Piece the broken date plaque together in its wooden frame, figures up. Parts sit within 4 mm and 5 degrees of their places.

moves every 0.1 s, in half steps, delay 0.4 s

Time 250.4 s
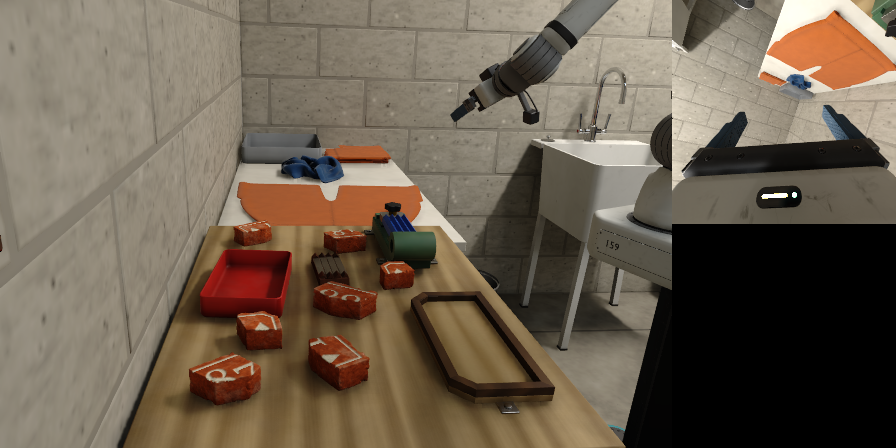C520 R580535557479546587418540459110e659444500

hold
B504500500
B513500500
B524500500
B533500500
B539500500
B540500500
B535500500
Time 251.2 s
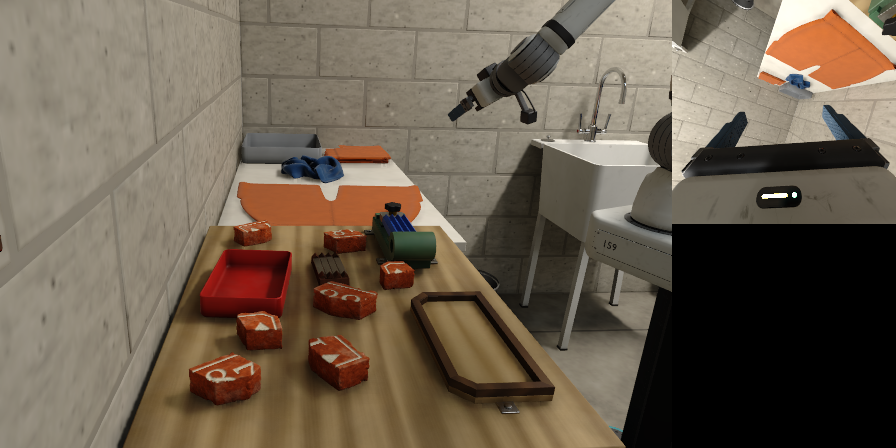C520 R577535555479546586418539459110e656443499

B527500500
B515500500
hold
hold
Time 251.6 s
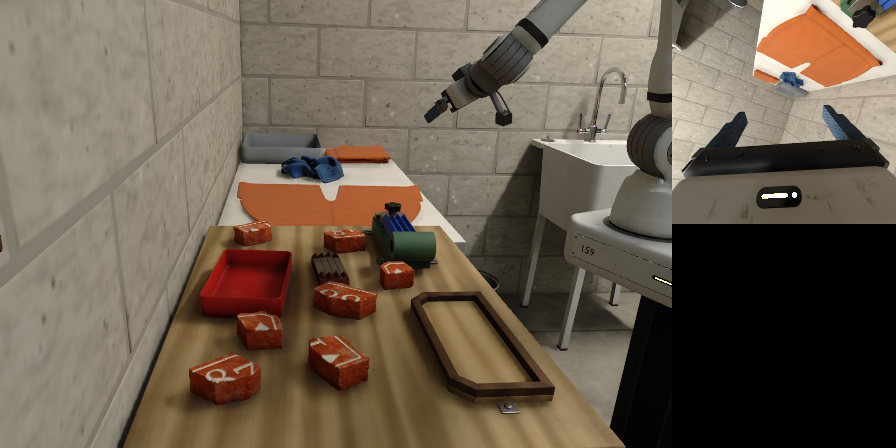C520 R562535548479546587418540459110e643444492

hold
hold
hold
hold
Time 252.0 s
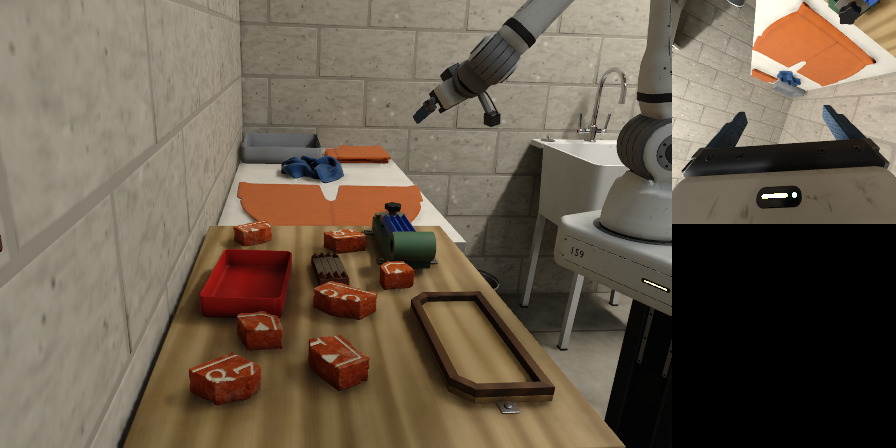C520 R558535545479546587418540459110e636444489

hold
hold
R496500480497500501471
R492502458492502504500
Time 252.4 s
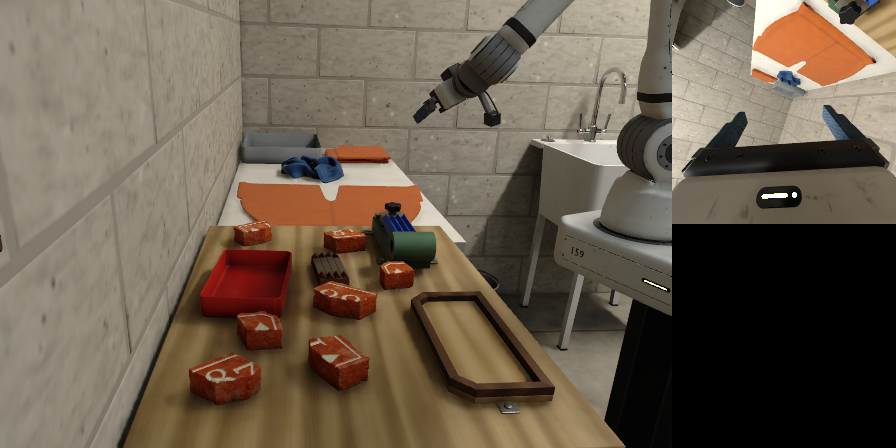C520 R558535545479546587418540459110e636444489

R487504429479506512500
R483506407464512522500
R480506395451520531500
R478510390439526533500
R478518388433530532500
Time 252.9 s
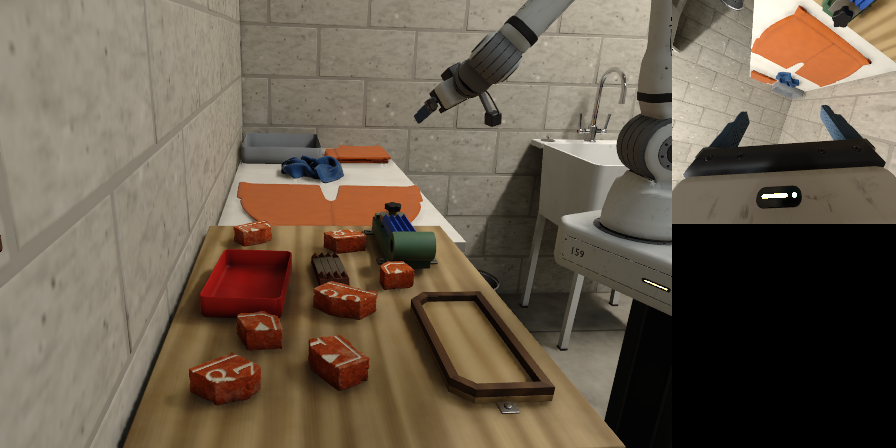C520 R557535541479547585417537459099e637443489

R480528389432532529500
R482546396433536525500
R483564407433538521500
R485580422432540516500
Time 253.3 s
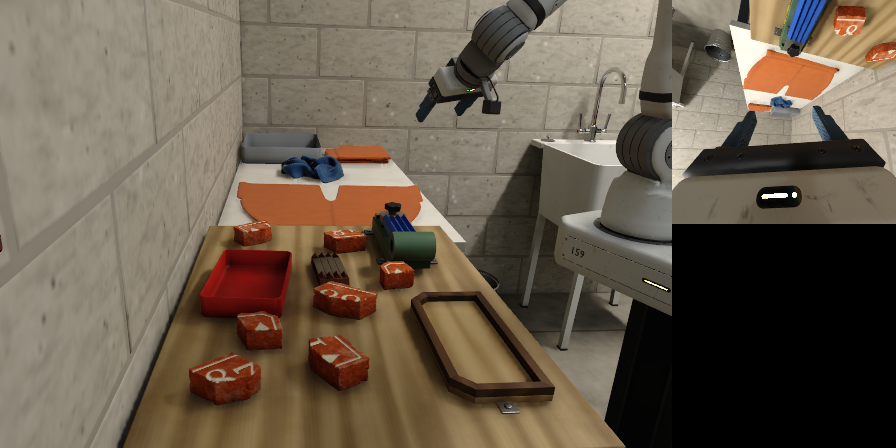C520 R553537520477569569407506463081e641443488

R489590436433542513500
R493594450437540507500
R496590461441538502500
R496580474446536500500
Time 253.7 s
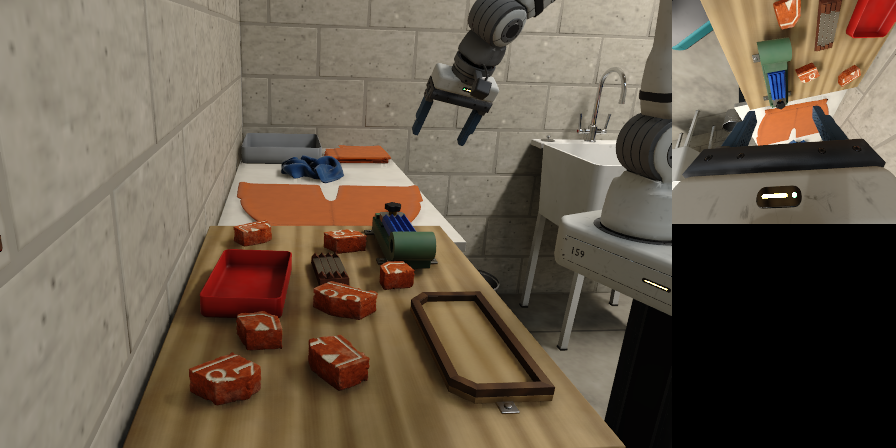C520 R549546498476590537403477492081e641443487

R497572482453532498500
R500568487455528496500
R499566489458526495500
R498556493470520497500
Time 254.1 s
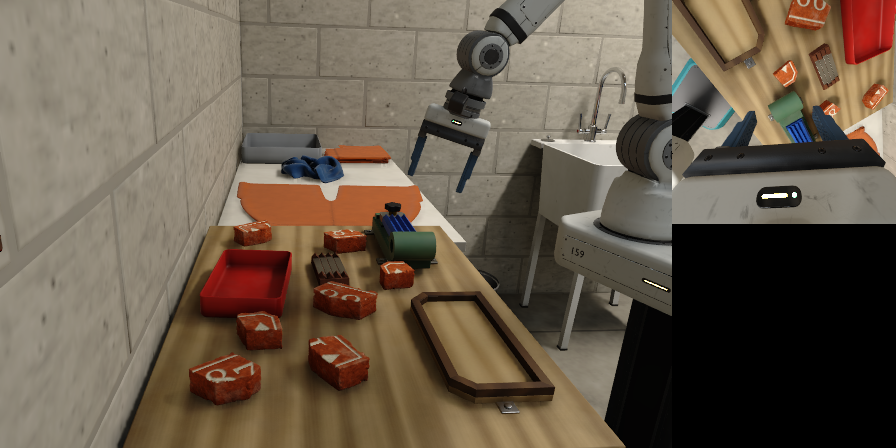C520 R547565486475597501408476531081e629445488

R497542495482512497500
R501522496490506497500
R501508498
hold
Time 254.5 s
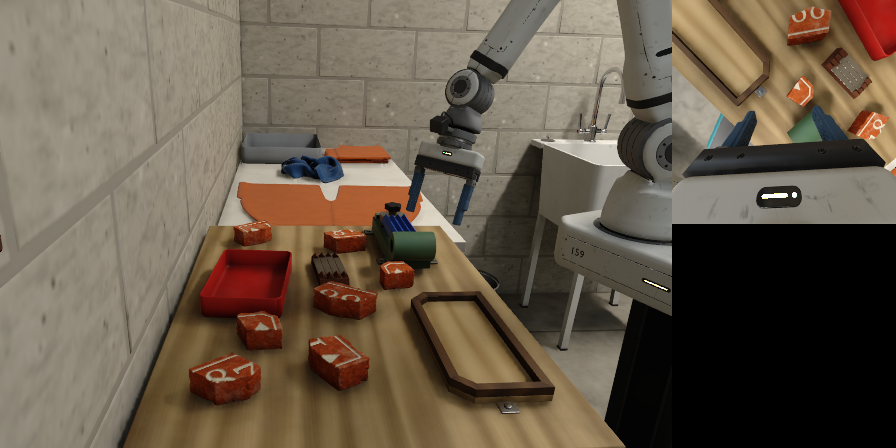C520 R546582483475593472418495558081e610450493

hold
hold
R485500502
R468500501
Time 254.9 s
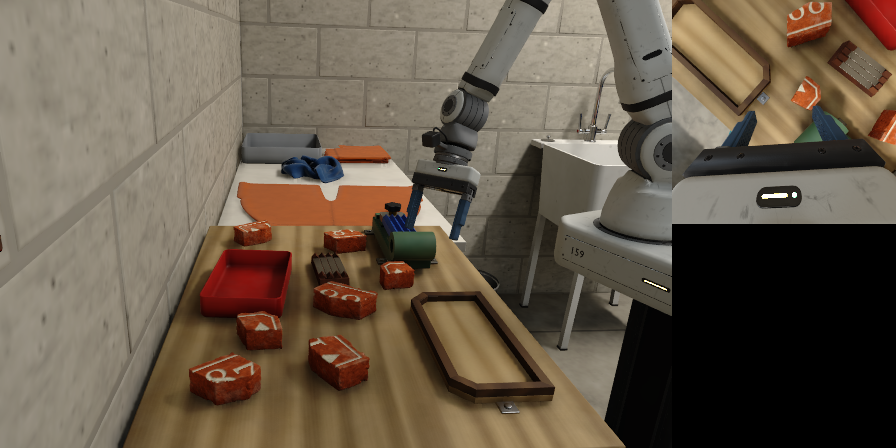C520 R546586483475591467421500561081e607452494

R448508500
R439518502
R449540503500502500500
R470554501
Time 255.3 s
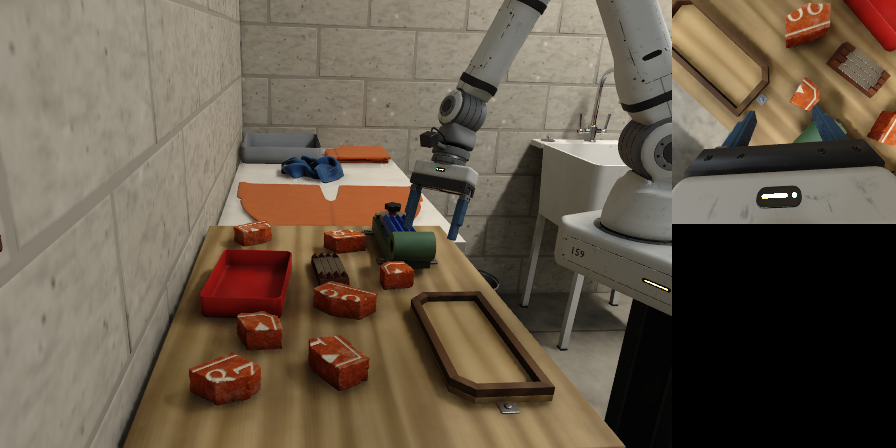C520 R545586483475591467421500561081e606452494

R487550500
R496534501
R500518500
hold
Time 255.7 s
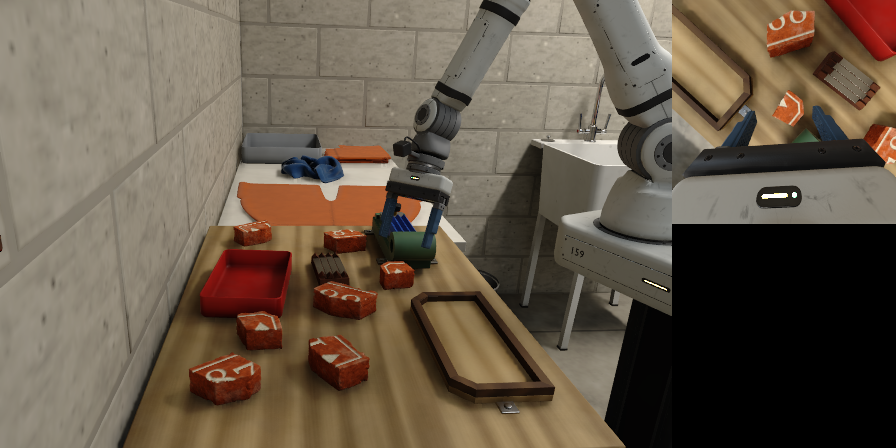C520 R534592483475591468421500561081e596457495

hold
hold
hold
R500518500
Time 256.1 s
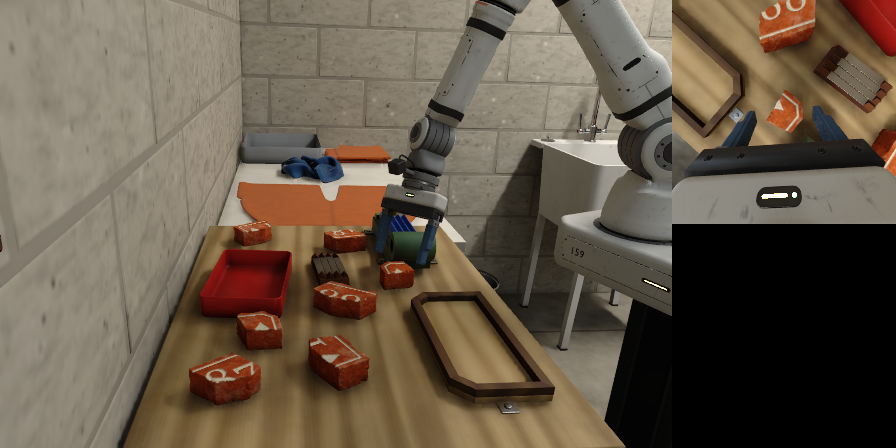C520 R533599483475591468421500561081e589462496

R500536500
R499542502
R499534502499498502500
R502518501
hold
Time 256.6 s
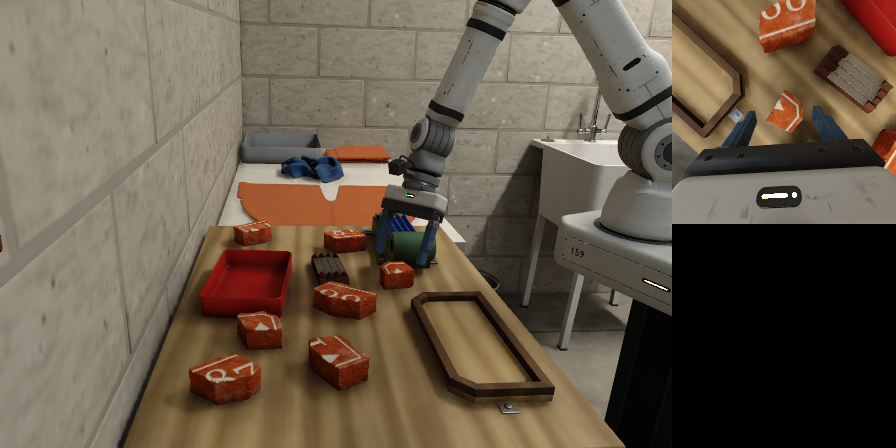C520 R533600483475591468421500561081e588463496

R501500498
R500500500500500500468
hold
hold
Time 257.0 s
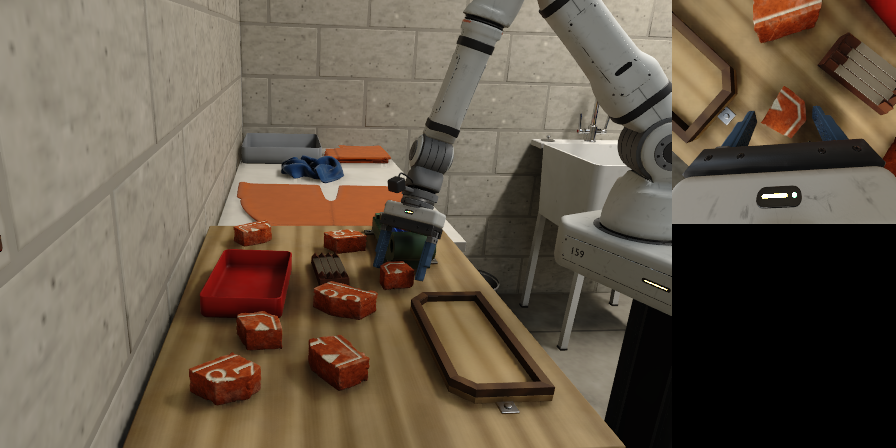C520 R533607483475591467421500561081e582468497

hold
hold
hold
hold
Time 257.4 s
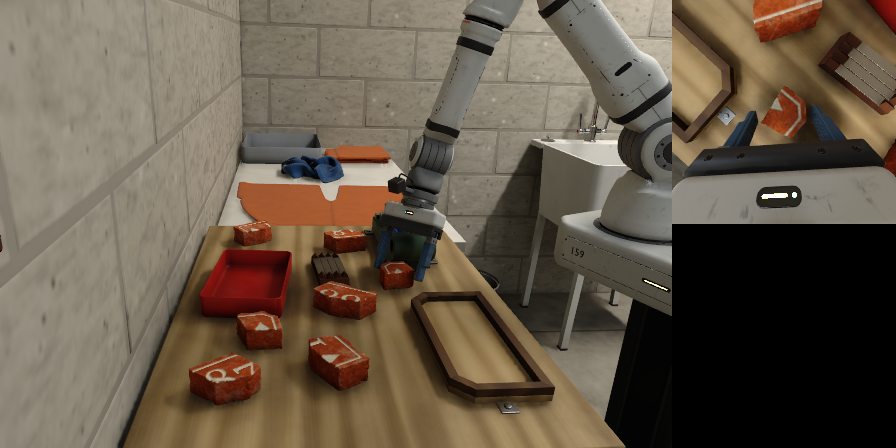C520 R533607483475591467421500561073e582468497

hold
R501480496
R502462488500498500500
R511454459500486500500
R519458426500470500500
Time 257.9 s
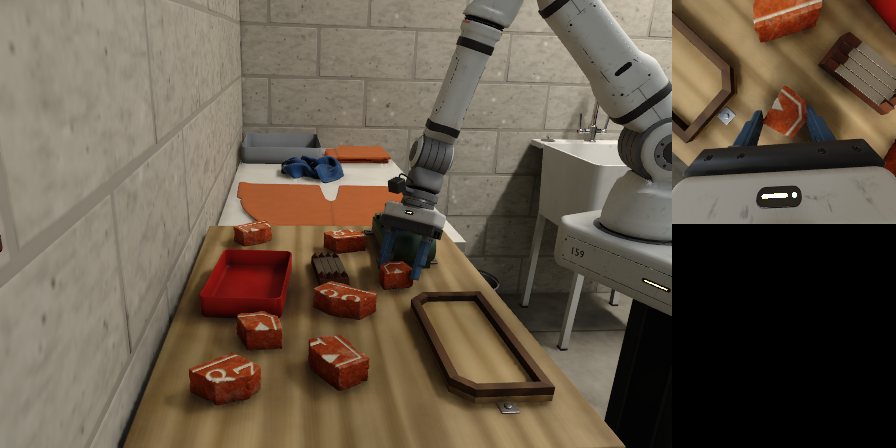C520 R533607483475591467421500561060e582468497

R524472396500448500500
R530484379500432500500
R533494376500426500500
R533498376500424500500
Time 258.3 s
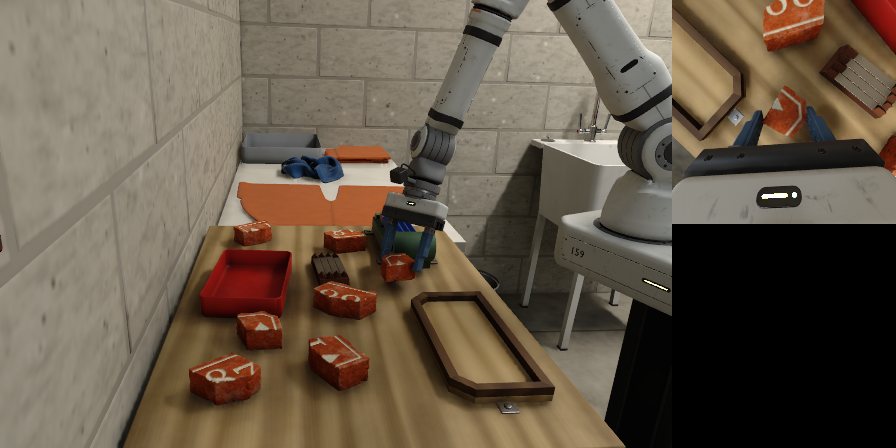C520 R534601479476591466418500558060e587464494

R535498377498424499500
R534498379499424497500
R534498379499422497500
R531500382498424499500
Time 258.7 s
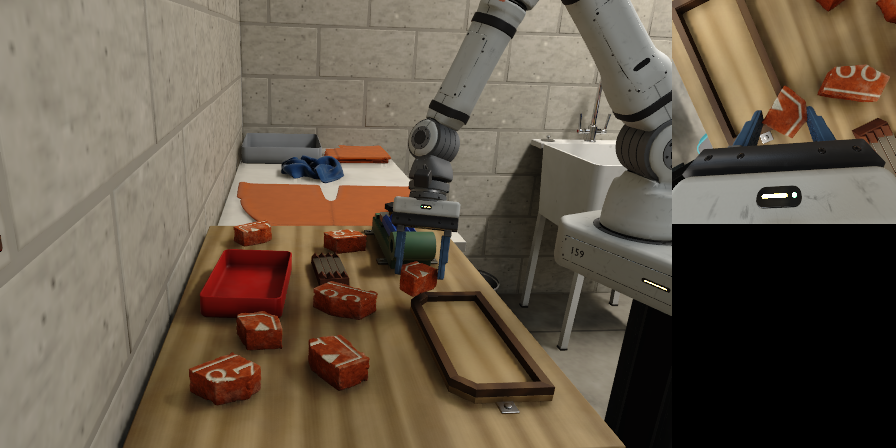C520 R540597452496591460400499510060e588463479

R528502391498432499500
R525504407498442499500
R517508434498462499500
R509510459498480499500
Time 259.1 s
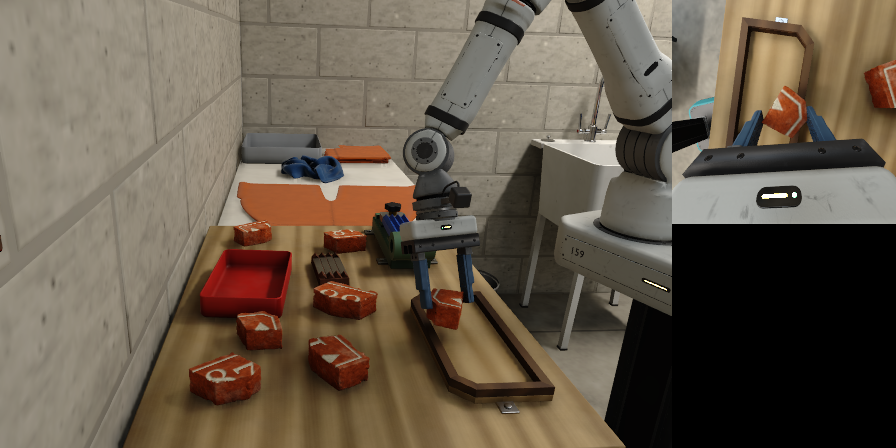C520 R546597430517591463408501461060e587467467

R504506480498492499500
hold
hold
hold
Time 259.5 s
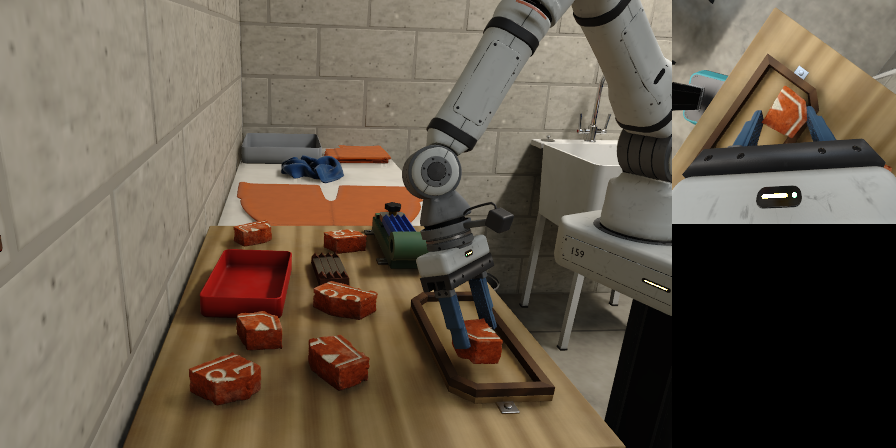C520 R551599410531591473432501427060e585473454

hold
hold
hold
R498504499
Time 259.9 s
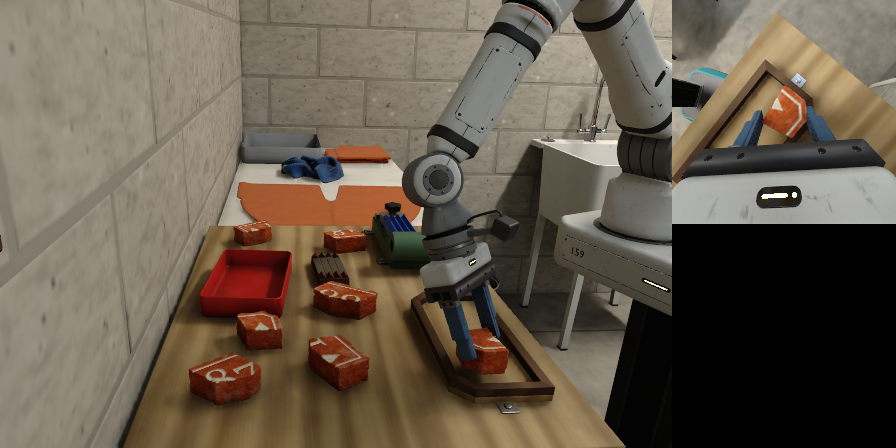C520 R552599407532591473435501424060e585474452

R496510499
R498518499
R500520500
R501518498
R499514497499500502510
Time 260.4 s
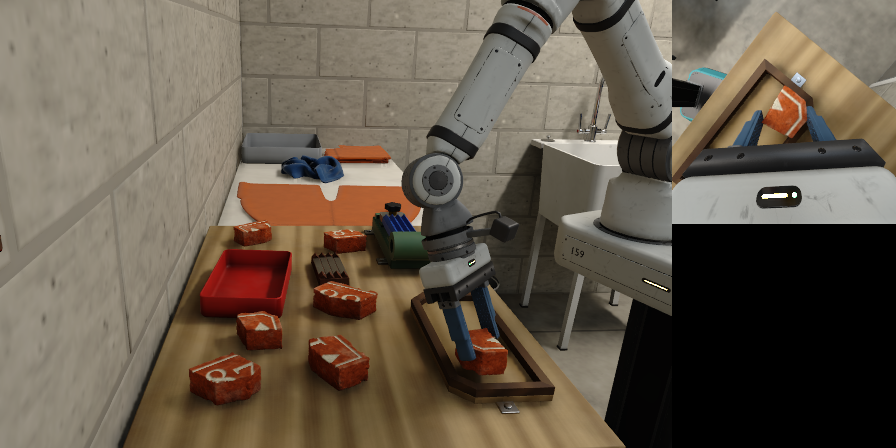C520 R551601407532591473435501424060e584475451

R499508497
R500502500
hold
hold
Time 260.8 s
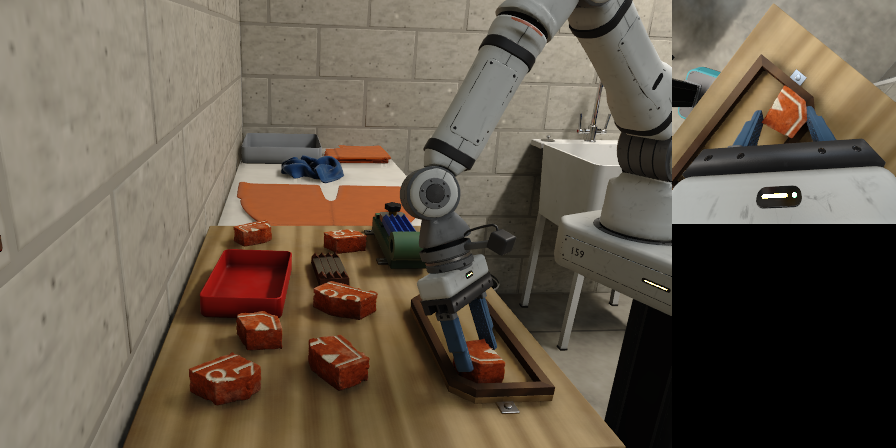C520 R551604407532591473434501424060e583477450

hold
R500480500
R496460501499498502500
R472450502498488512500
R446452504496476526529
R423468505498462541500
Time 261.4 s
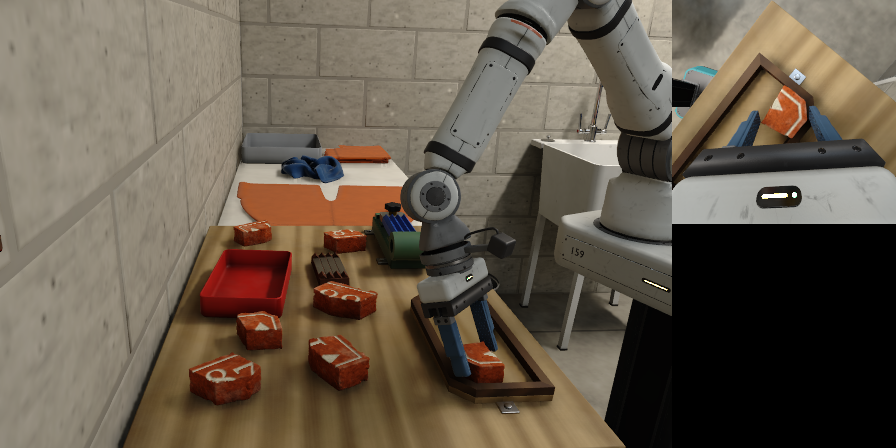C520 R551605407531591473434500424070e582478450

R412484506501452551500
R406496504503448556500
R405500504507446557500
R406502506512446554500
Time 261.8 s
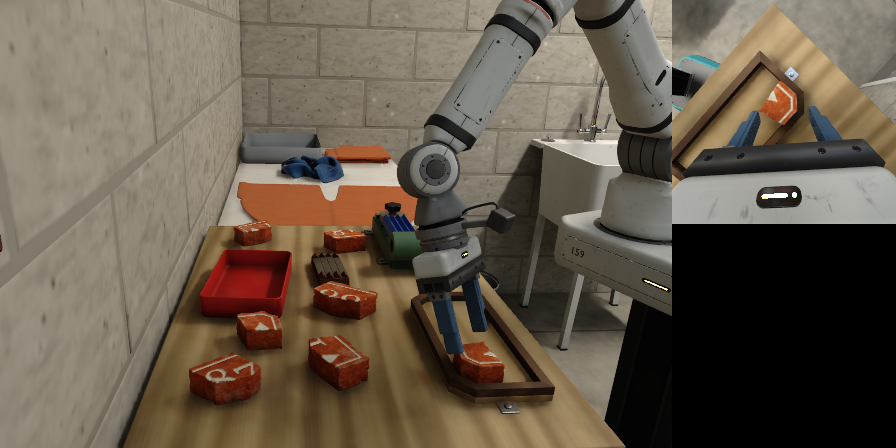C520 R545596407525593474442493419070e586473453

R408504505517448553500
R417510505518452550500
R430514503518458541500
R451520503514470529500
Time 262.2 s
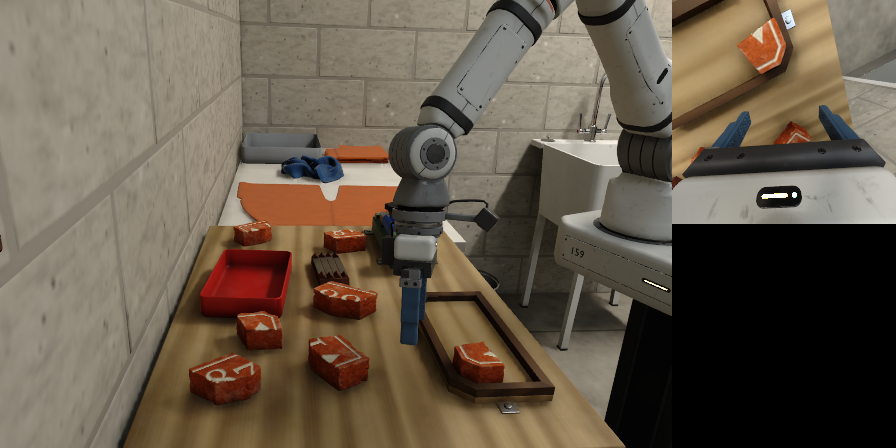C520 R526594409496598481481480404099e587472453

R470522501509482519500
R487516502505492510500
hold
hold
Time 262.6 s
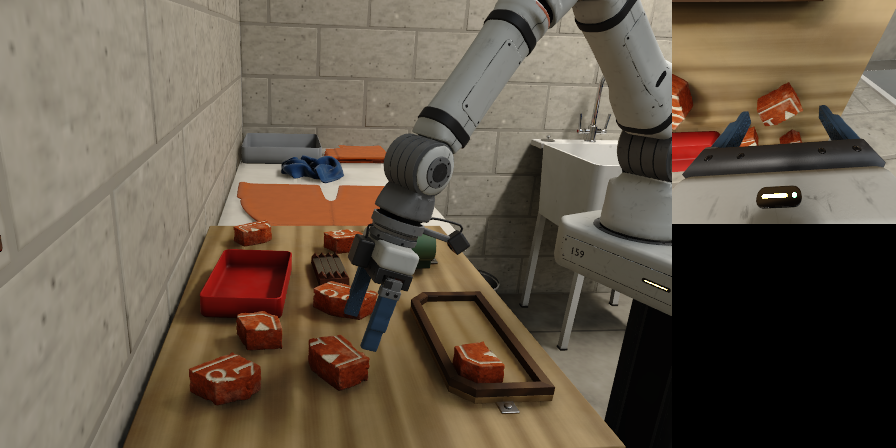C520 R508596410468594487520493402099e585475450

hold
hold
R497518501
R497534501501500503500
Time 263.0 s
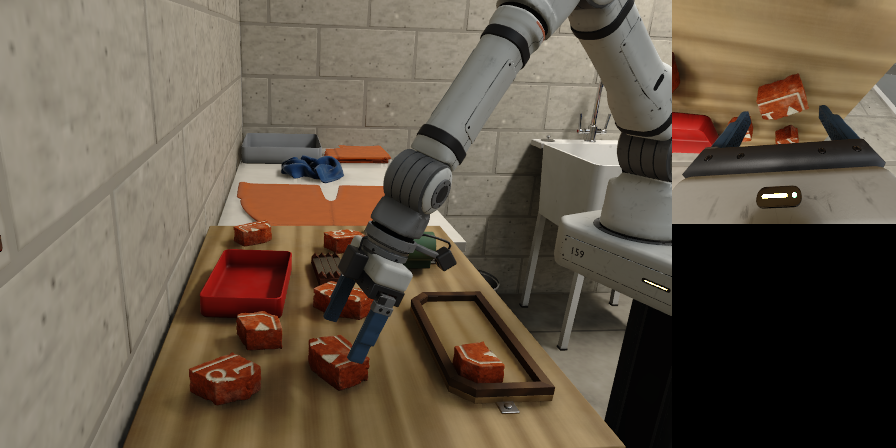C520 R504599410461591488529500404099e583478449

R497542501
R500534500
R500520500
hold
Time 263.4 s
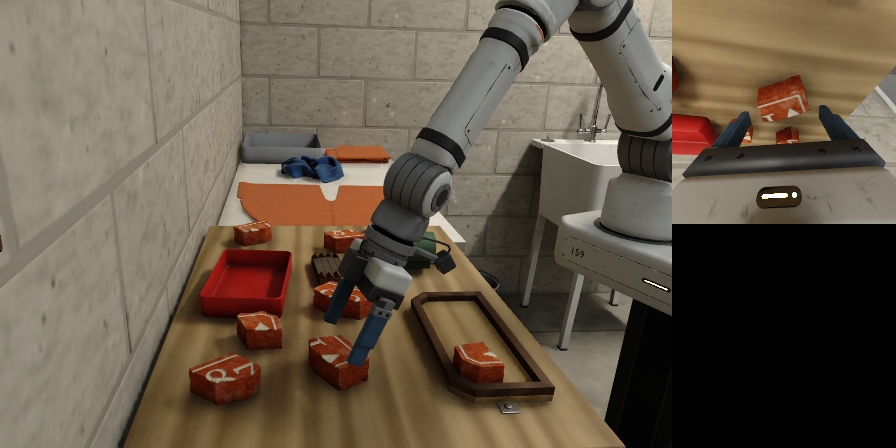C520 R504601410461591488529500404099e582479449

hold
R502498501500502500468
hold
R500500500
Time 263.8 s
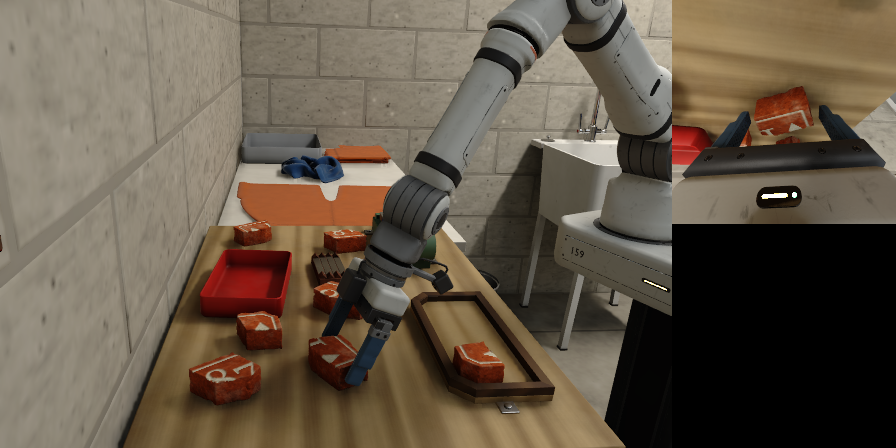C520 R504607410460591489529501404099e579483447

hold
hold
hold
hold
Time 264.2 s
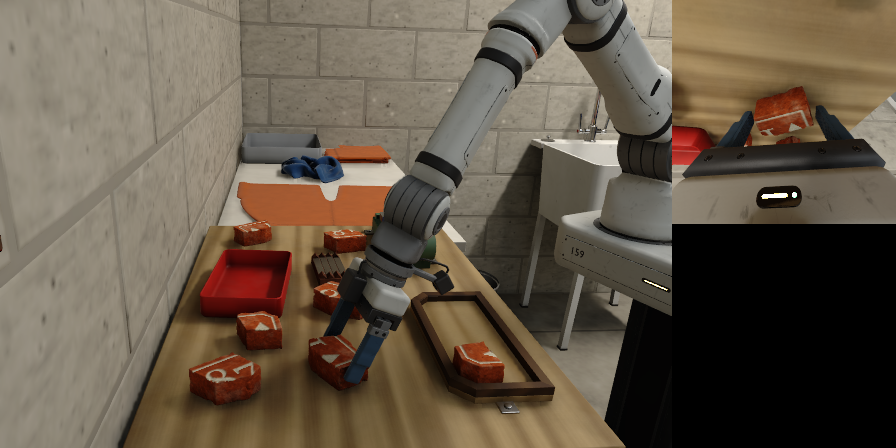C520 R504607410460591489528501404085e580483447

hold
R502482501
R506462500
R527440500500506500500
R555430498500514500500
R589442498500522500500
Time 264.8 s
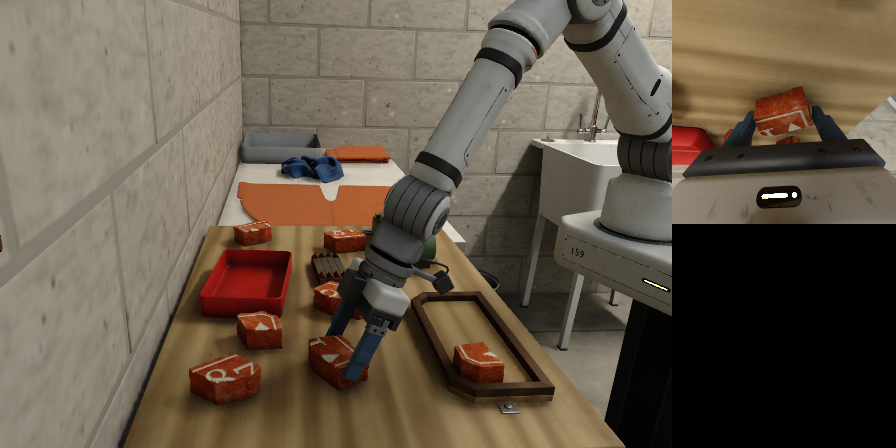C520 R504607410460591489528501404079e579483447

R609462499500526500500
R622480499500528500500
R624490499500530500500
R626496500500530500500
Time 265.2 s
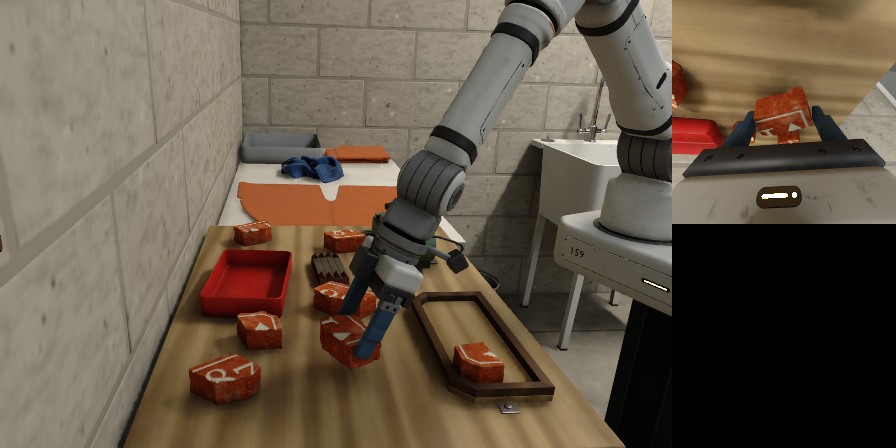C520 R510597410460591491524501403079e587475448

R624498499501530498500
R613502500501526498500
R597504499500522500500
R569508501500516500500
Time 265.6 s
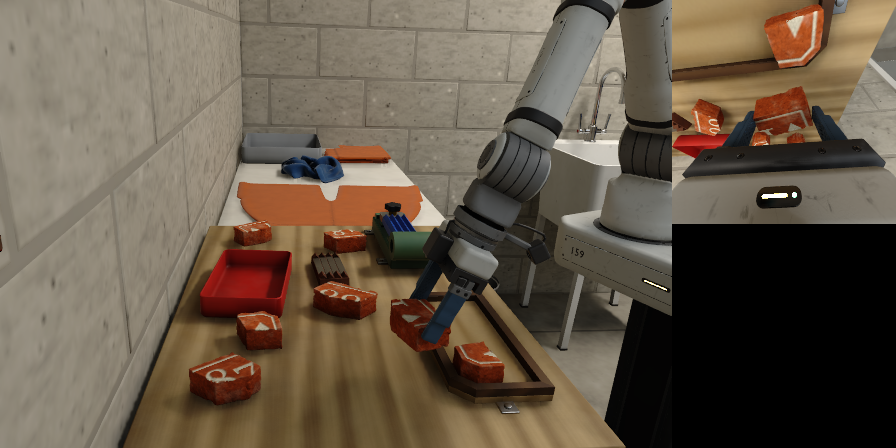C520 R534591409458591499503501400079e602464447

R544510499501510498500
R521508500
R508504500
hold
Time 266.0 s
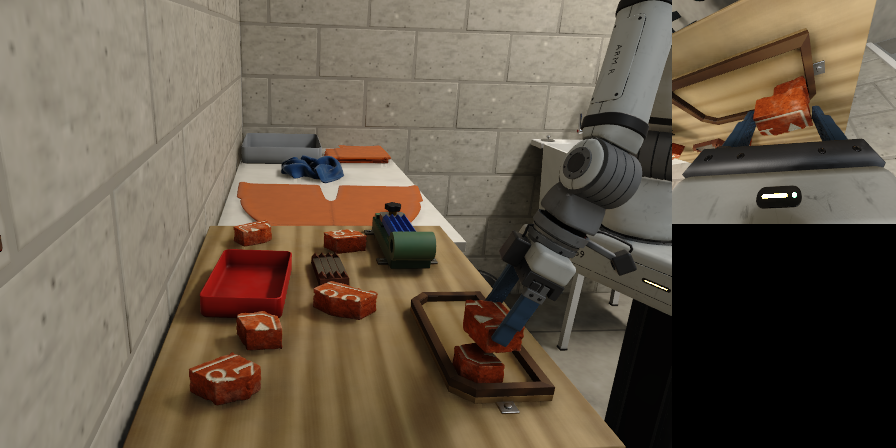C520 R558592409459591507484500401079e613460444

R500498500
hold
hold
hold
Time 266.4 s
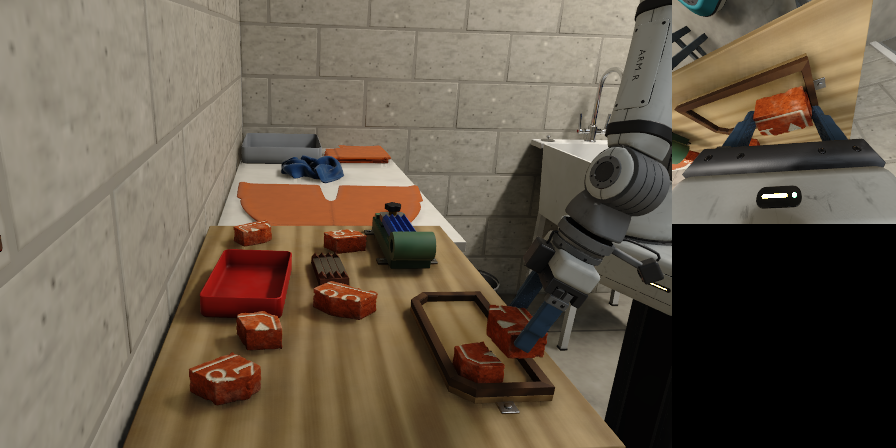C520 R563594409460591509480501402079e615460442

R500502500499500502500
R501508498
R503516499
R501522498
R497526501
R494526500
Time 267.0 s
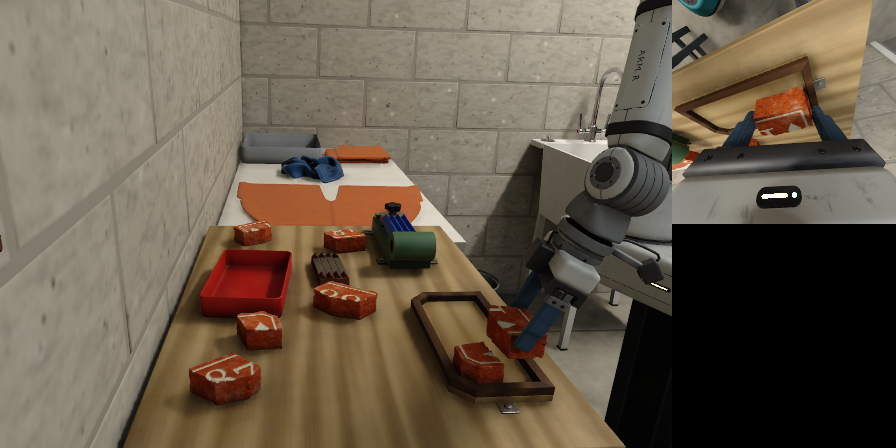C520 R563594409460591509480501402079e615460442

R496526501
R500522500
R502518501
R503514499500500500510
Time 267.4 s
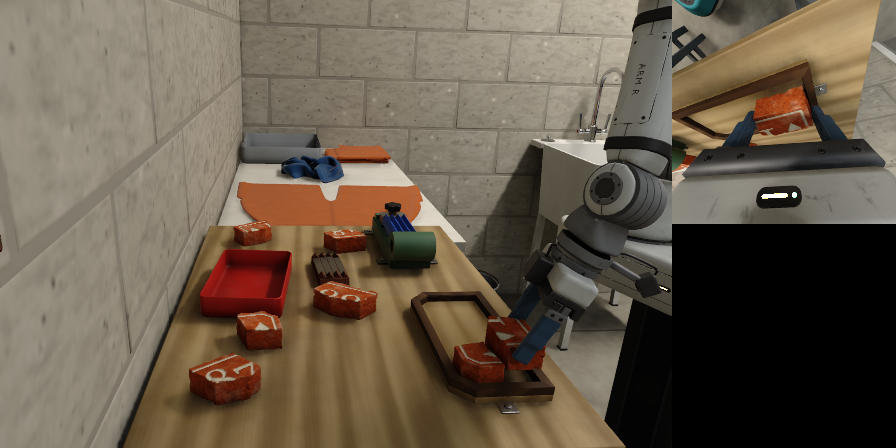C520 R563598408460591509480501402079e613463439

hold
hold
R500500500
hold
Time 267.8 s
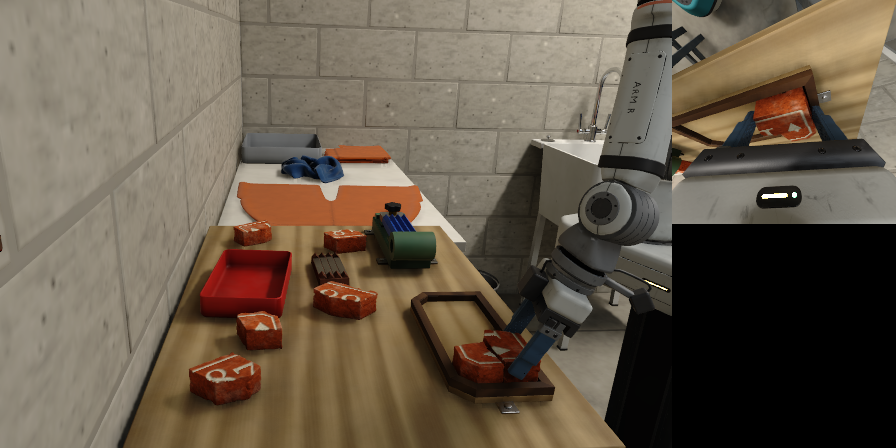C520 R563604409460591509480501402079e610466436

hold
hold
R502480501
R499458502
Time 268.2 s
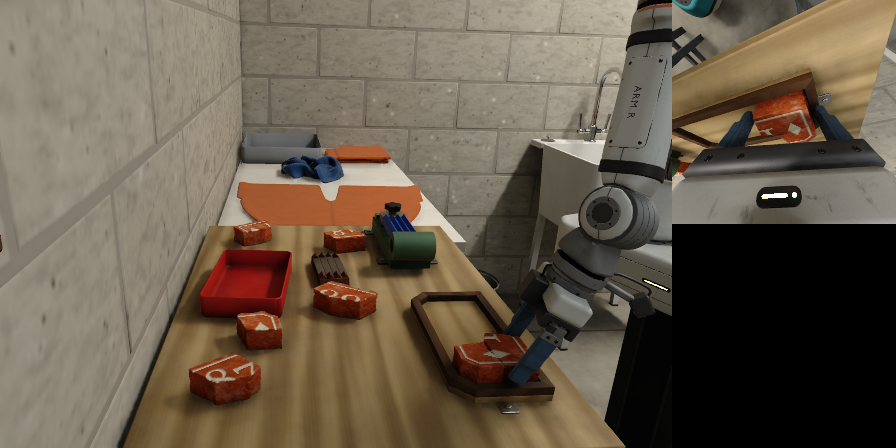C520 R563605408460591509480501402089e610467435

R494434513497502501500
R487424529496506501484
R472436562492516498500
R457458591489530496500
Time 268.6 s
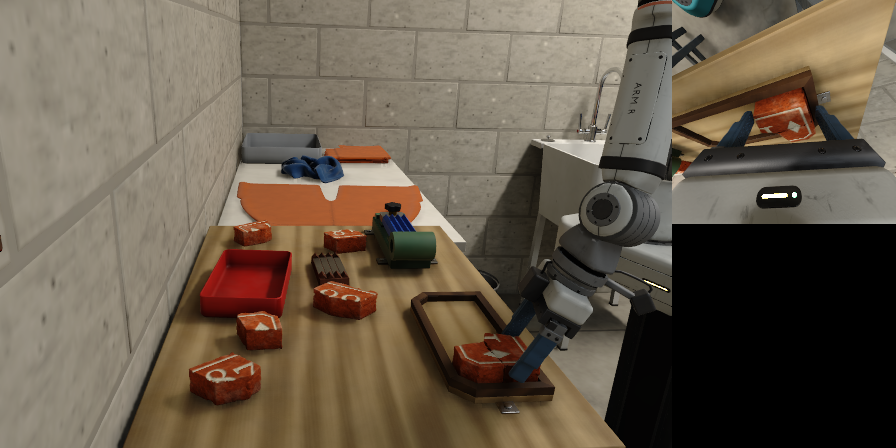C520 R563601408460591509480500402089e612464438

R449478608483544495500
R448490612477554493500
R450498612476562490500
R448500612474566488500
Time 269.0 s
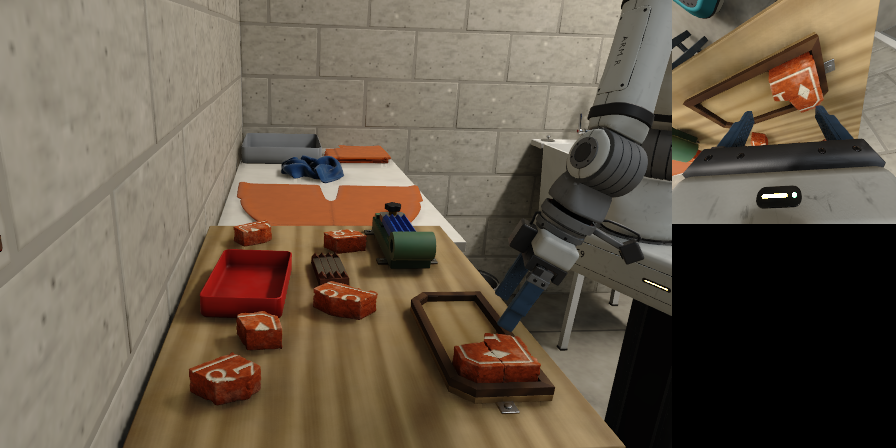C520 R559589418461592508472496404084e615457448

R449500610474566488500
R449500610474568490500
R449500610471570491500
R447500609471570493500
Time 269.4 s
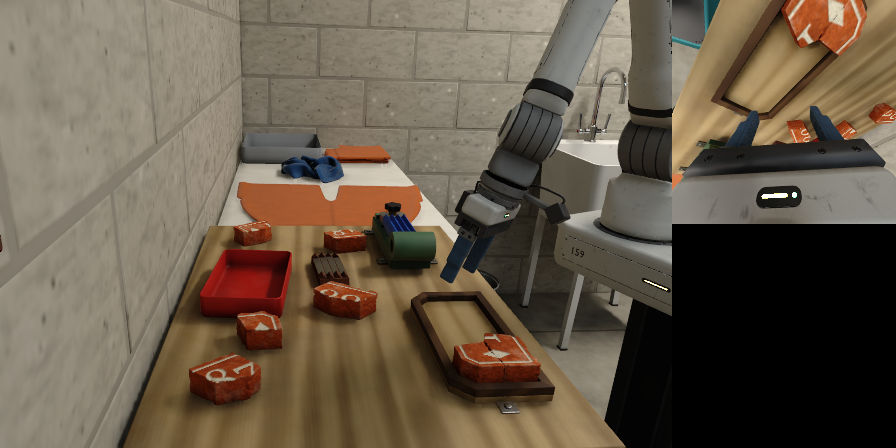C520 R548587441470595506435484425073e611454463

R445500608470568497500
R445500608470568501500
R443500608469568505500
R441500607468568507500
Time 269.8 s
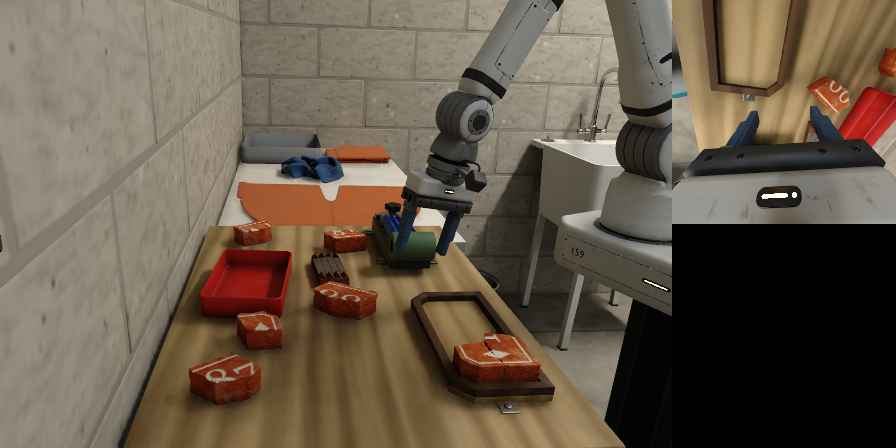C520 R537587465479598498407479470073e604454476

R442504610468566507500
R442508610468564507500
R441514609470564503500
R442520605468562501500
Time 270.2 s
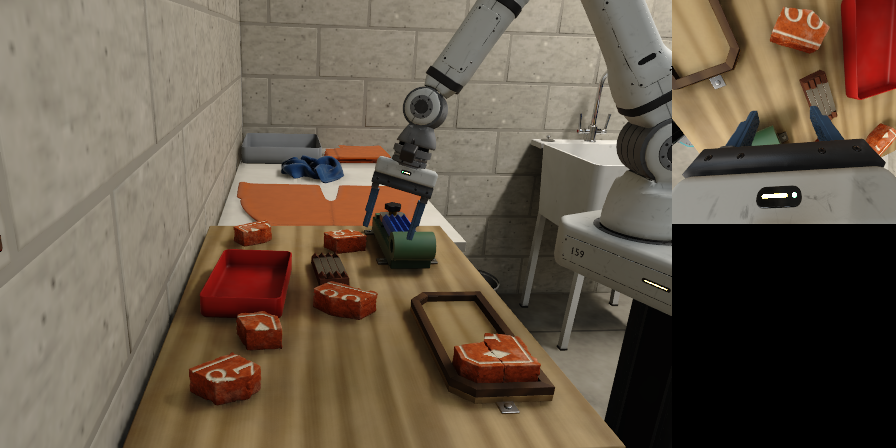C520 R525587488474596487405477523073e598456490

R450530593471554497500
R461536576477542495500
R477538547485528495500
R488534524492514498500
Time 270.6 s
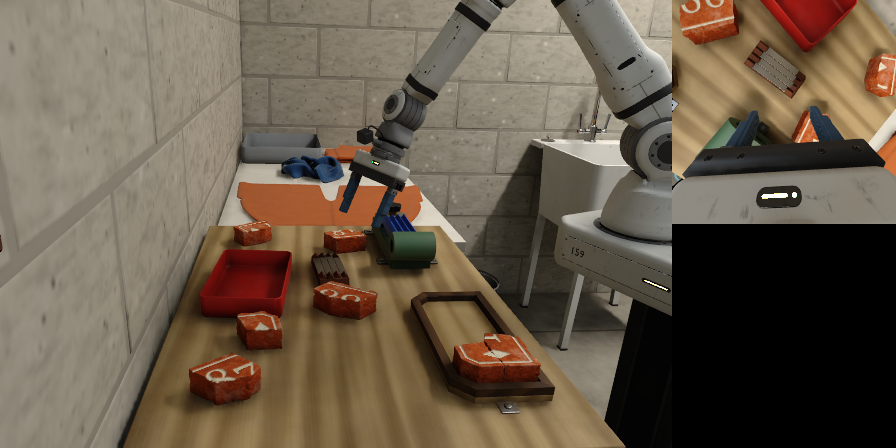C520 R513589512463591480428486568073e591462504

R496520507498506499500
R499506502
hold
hold
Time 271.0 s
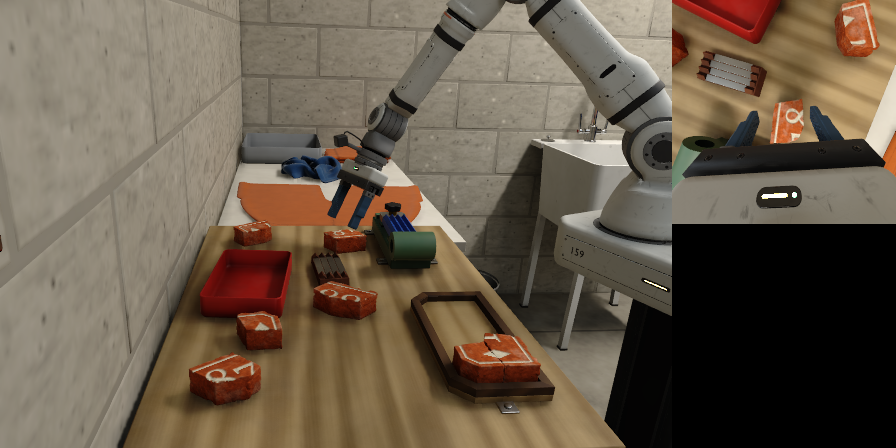C520 R506597526460589477449500586073e583471515

hold
R502518501
R504534501500498500500
R501542503
R499534502
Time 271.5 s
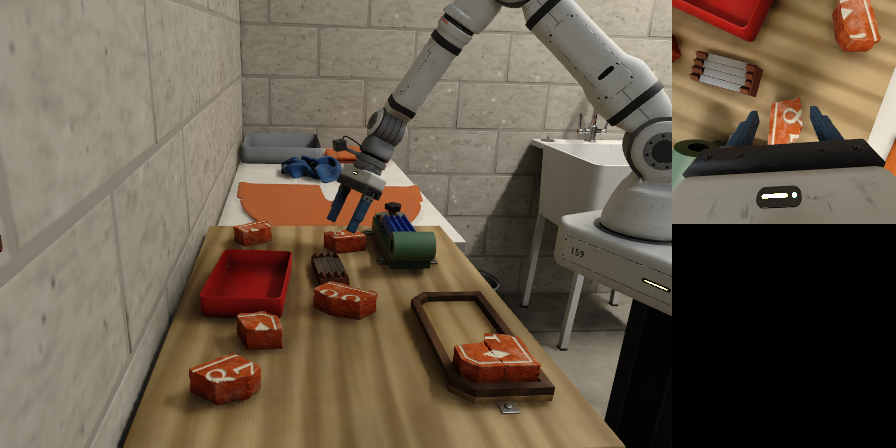C520 R506599526460589477450500587073e582473517

R500520500
hold
hold
R501500498500500500468
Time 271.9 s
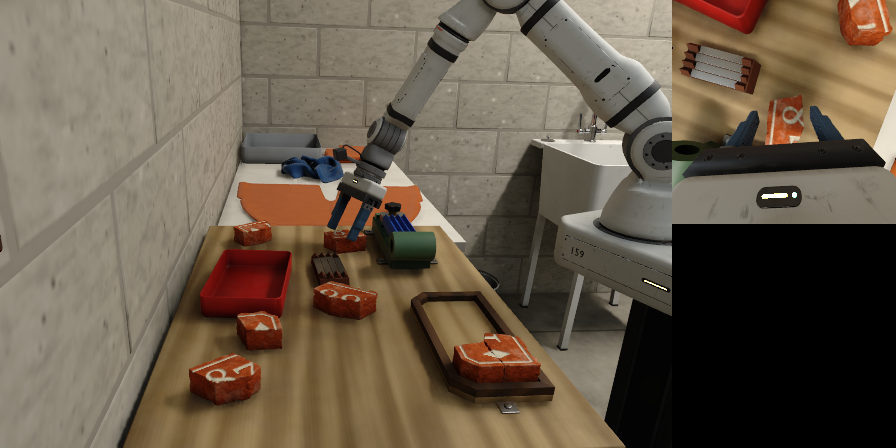C520 R506604527460589477450500586073e579477518

hold
hold
hold
hold
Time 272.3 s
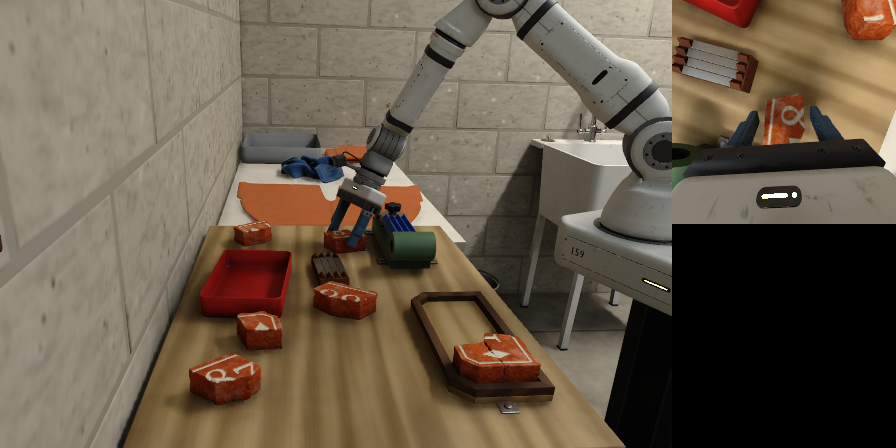C520 R506607527460589477450500586073e578478519

hold
hold
hold
R502480501
